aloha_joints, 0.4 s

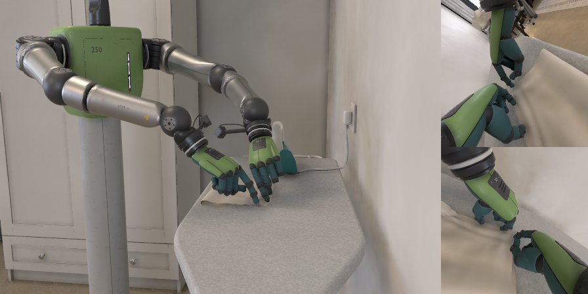R joints 76 11 -91 41 84 -36 11, 761 -37 894, 0 15 -99, 92 38 5, 0, tips 33 78 94, 29 110 122, 6 40 64, -10 37 59, -22 38 54. L joints 76 9 -89 37 82 -37 -27, 782 68 895, 23 18 -96, -65 76 -2, 29, tips 15 -16 124, 15 -76 125, 6 -44 74, -9 -40 66, -21 -39 59. Camera 1581 -724 1219, -76 62 -18, 63 78 -1
[1.320, 0.156, -1.547, 0.644, 1.438, -0.646, -0.466, 0.30, 0.015, -0.016, 0.124, 0.015, -0.076, 0.125, 0.006, -0.044, 0.074, -0.009, -0.040, 0.066, -0.021, -0.039, 0.059, 1.323, 0.186, -1.592, 0.718, 1.474, -0.632, 0.193, 0.00, 0.033, 0.078, 0.094, 0.029, 0.110, 0.122, 0.006, 0.040, 0.064, -0.010, 0.037, 0.059, -0.022, 0.038, 0.054]

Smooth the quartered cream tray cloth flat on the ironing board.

[1.316, 0.154, -1.543, 0.635, 1.443, -0.643, -0.478, 0.30, 0.015, -0.017, 0.124, 0.014, -0.077, 0.125, 0.007, -0.044, 0.074, -0.010, -0.040, 0.065, -0.022, -0.039, 0.059, 1.311, 0.173, -1.582, 0.689, 1.483, -0.627, 0.166, 0.00, 0.033, 0.078, 0.094, 0.029, 0.109, 0.122, 0.005, 0.040, 0.064, -0.010, 0.037, 0.059, -0.022, 0.037, 0.054]
